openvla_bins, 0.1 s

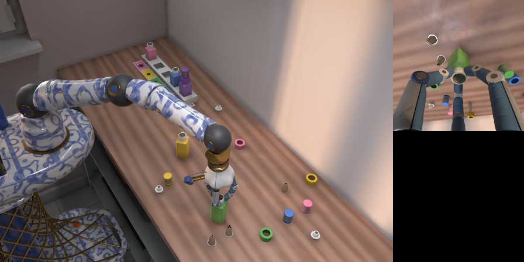R 71 205 1239, 6 74 67, 25 -66 70, 21, tips 0 -18 145, 17 9 146, -16 9 146. Base. Camera 1110, 1 -73 -69

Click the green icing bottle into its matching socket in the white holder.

126 112 125 128 131 129 12 128 128 128 128 128 128 128 128 128 128 128 128
